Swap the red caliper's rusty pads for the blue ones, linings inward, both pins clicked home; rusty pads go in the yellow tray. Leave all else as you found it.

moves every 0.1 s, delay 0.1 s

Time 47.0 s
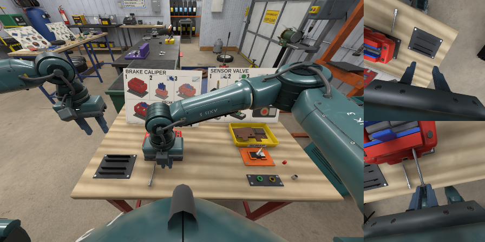C542 R487601303500600500600500498013e561531311 L427580323500600500401500483042e376523268

R500500506
R500500506
R500500506
R500500505
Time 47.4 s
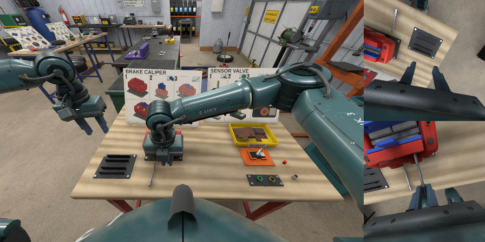C542 R487601305500600500600500498013e561531311 L427580323500600500401500483042e376523268

R500500505
R500500505
R500500505
R500499505
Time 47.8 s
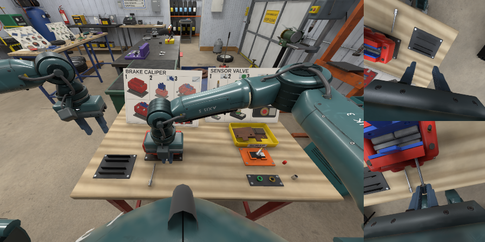C542 R487601308500600500600500498013e561531311 L427580323500600500401500483042e376523268

hold
R500500502
hold
R500500500
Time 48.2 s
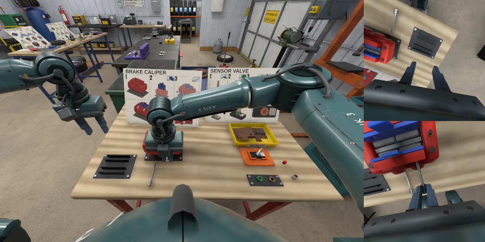C542 R487601309500600500600500498013e561531311 L427580323500600500401500483042e376523268

R500500500
R500500504
R501500508
R501500510
R500500509
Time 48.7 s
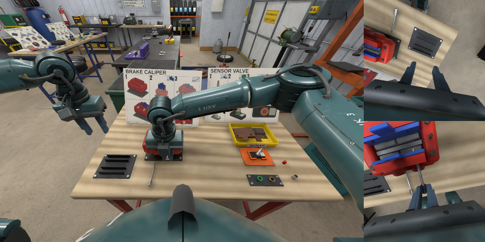C542 R487601311500600500600500498013e562531311 L427580323500600500401500483042e376523268

R500500507500500499500
R500500506500500499510
R500501506501500500508
hold
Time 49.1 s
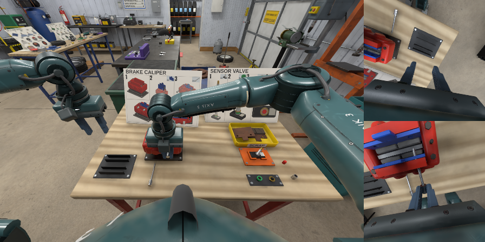C542 R487601313500600499600500498017e561532311 L427580323500600500401500483042e376523268

hold
R500500498
R500500493
R500501487
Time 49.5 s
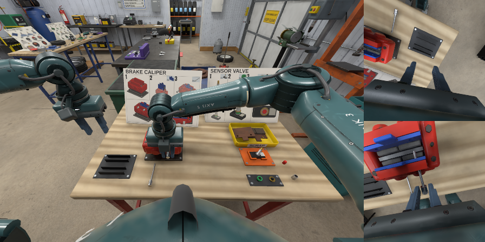C542 R487601313500600500600500498021e561532311 L427580323500600500401500483042e376523268

R499501484
R499501485
R500501491
R500501497
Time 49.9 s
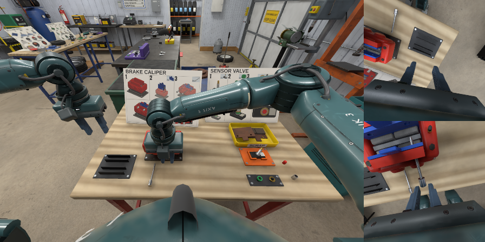C542 R487602307500600500600500498021e561532311 L427580323500600500401500483042e376523268

hold
R500500500500500500479
hold
hold
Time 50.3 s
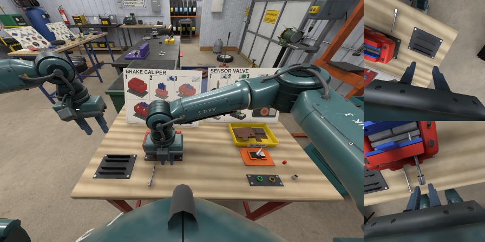C542 R487602306500600500600500498016e561532311 L427580323500600500401500483042e376523268

hold
hold
hold
R500500501
R500500505
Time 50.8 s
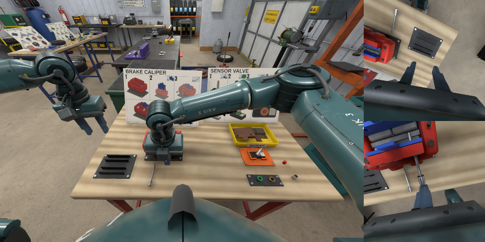C542 R487602306500600500600500498000e561532311 L427580323500600500401500483042e376523268

R500500509
R500500512
R501500515
R501501517
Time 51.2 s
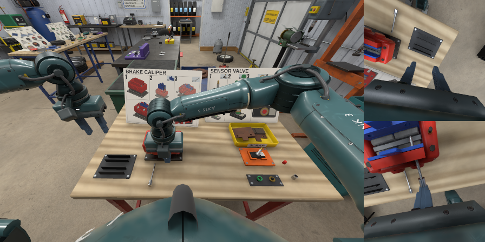C542 R487602309500600499600500499000e561532311 L427580323500600500401500483042e376523268

R501501522
R502501527
R502501525
R502500523
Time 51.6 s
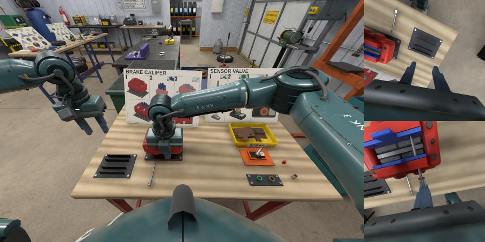C542 R487602314500600498600500499000e561533311 L427580323500600500401500483042e376523269

R501500521
R501501516
hold
hold
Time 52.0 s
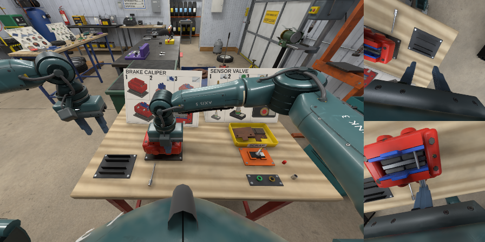C542 R487602319500600498600500499000e561533311 L427580323500600500401500483042e376523269

R500501497
R497502485501500500527
R488508472499500500500
R479513466498500500500
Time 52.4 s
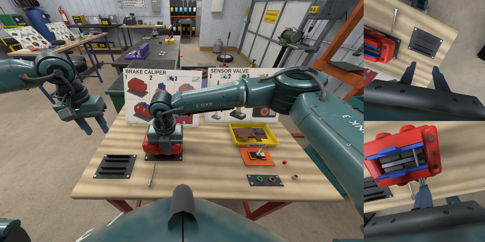C542 R487602315500600499600500499002e561533311 L427581323500600500401500483042e376523268

R472518465498500500500
R469520468497500500500
R473517474497500500500
R481512480e479505497
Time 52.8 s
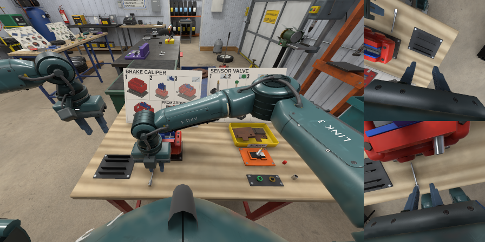C542 R476609301500600496600500499027e549538311 L427580323500600500401500483042e376523268

R490506489
hold
hold
hold
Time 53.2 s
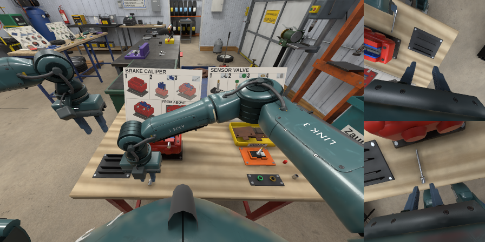C542 R471612296500600494600500499027e543538310 L427579323500600500401501483042e376523268

R500500500499500500500
hold
R499506500500501500500
R498515500500502500500
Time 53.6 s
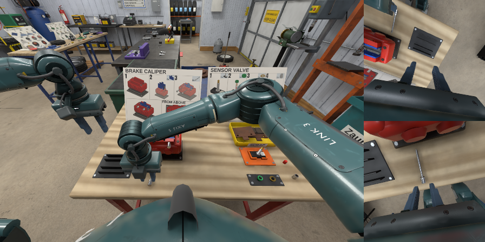C542 R471612296500600494600500499027e543539310 L427579323500600500401500483042e376523268

R498521500500503500500
R498521501500503501500
R499519500
R499517500
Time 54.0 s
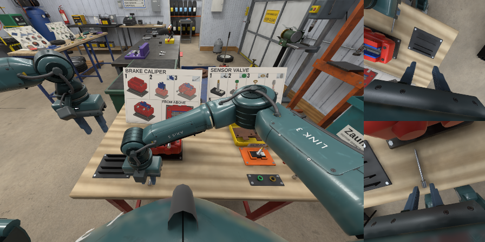C542 R470619296500600493600500495027e542543309 L427580323500600500401500483042e376523268

R500512500
R500505500
hold
hold
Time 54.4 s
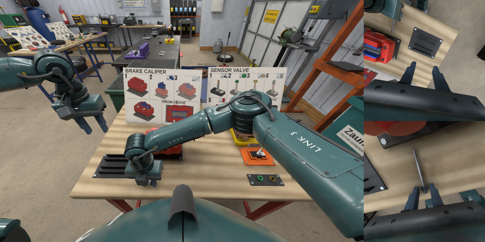C542 R470624296499600493600500495027e541546309 L427580323500600500401500483042e376523268

R500500500500500500473
hold
hold
hold
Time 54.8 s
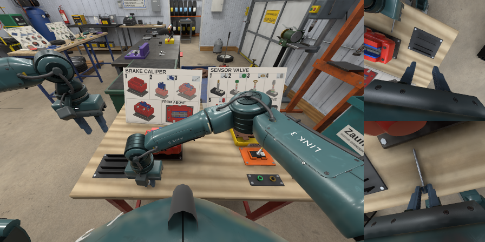C542 R470624296499600494600500494017e541546309 L427580323500600500401500483042e376523268

hold
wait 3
R500490500
R500480500501500500500
R501469500502499499500
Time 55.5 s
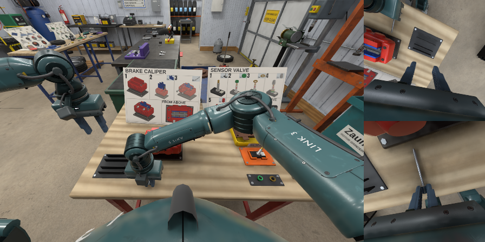C542 R470623296499600493600500494013e541545309 L427580323500600500401500483042e376523268

R502463499503498499500
R502461500503498500500
R502464501503498500500
R502473506
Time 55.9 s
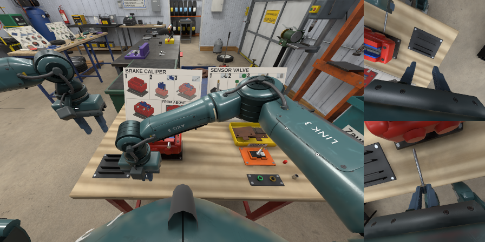C542 R470608296500600497600500497013e543536310 L427580323500600500401500483042e376523268

R501484510501499500500
R501493514
R501498514
R500500509
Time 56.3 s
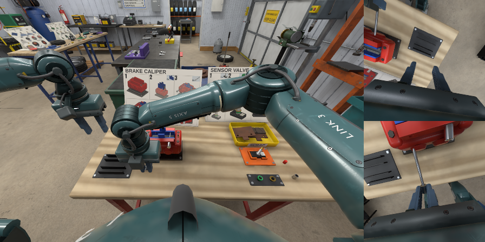C542 R471600299500600500600500498013e545531310 L427580323500600500401500483042e376523268

hold
R500500500
hold
hold
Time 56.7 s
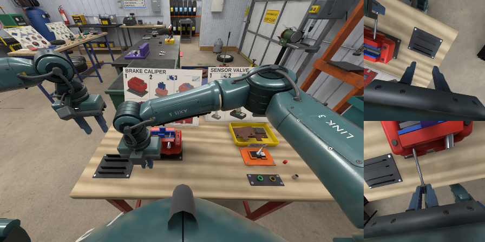C542 R471600302500600499600500498013e545532310 L427580323500600500401500483042e376523268

R500500503
R500500505
R500500505
R500500505
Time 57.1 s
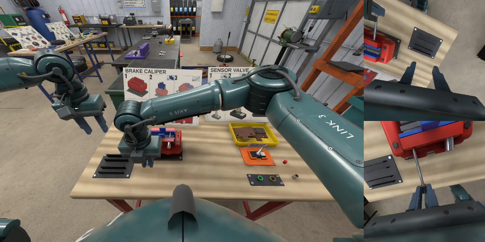C542 R471600303500600500600500498013e545532310 L427580323500600500401500483042e376523268

R500500506
R501500506
R500500506
R500500506
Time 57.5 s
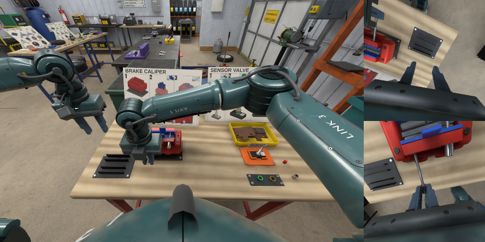C542 R471600306500600499600500498013e546532310 L427580323500600500401500483042e376523268

R500500505
R500500505
R500500506
R500500505
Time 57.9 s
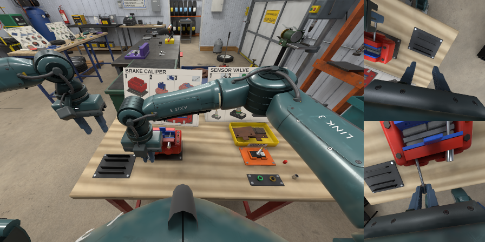C542 R471600308500600500600500498013e546532310 L427580323500600500401500483042e376523268

R500500503
hold
hold
R500500504
R500500509
